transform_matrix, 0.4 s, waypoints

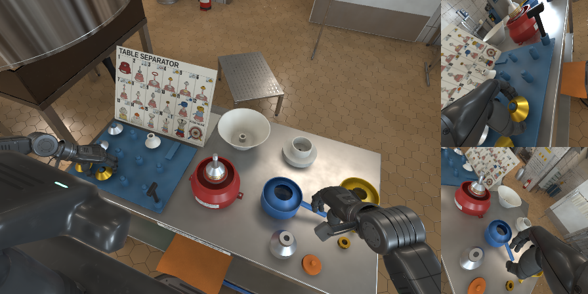R 397 -328 195, 1 0 -100, 86 50 1, 26, tips 15 26 124, 24 67 125, 7 67 125, -10 41 66, -21 40 59. L 352 381 25, 1 0 -100, -71 70 0, 56, tips 15 -11 125, 24 -82 126, 6 -81 125, -10 -41 62, -22 -39 56. Base. Camera 62 -188 810, 56 23 -79, 39 -92 1
right matrix: -0.505 0.863 0.008 0.397 0.863 0.505 -0.001 -0.328 -0.005 0.006 -1.000 0.195; gripper: 0.026; thumb: 0.015 0.026 0.124; index: 0.024 0.067 0.125; middle: 0.007 0.067 0.125; ring: -0.010 0.041 0.066; little: -0.021 0.040 0.059
left matrix: -0.703 -0.711 0.007 0.352 -0.711 0.703 0.004 0.381 -0.008 -0.002 -1.000 0.025; gripper: 0.056; thumb: 0.015 -0.011 0.125; index: 0.024 -0.082 0.126; middle: 0.006 -0.081 0.125; ring: -0.010 -0.041 0.062; little: -0.022 -0.039 0.056
base: 0.000 0.000 0.000

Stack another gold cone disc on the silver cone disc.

right matrix: -0.505 0.863 0.007 0.397 0.863 0.505 0.000 -0.328 -0.004 0.006 -1.000 0.195; thumb: 0.014 0.027 0.124; index: 0.025 0.068 0.125; ring: -0.010 0.041 0.065
left matrix: -0.703 -0.711 0.007 0.356 -0.711 0.703 0.004 0.367 -0.008 -0.002 -1.000 0.060; gripper: 0.041; thumb: 0.015 -0.013 0.125; middle: 0.006 -0.080 0.125; little: -0.021 -0.039 0.056
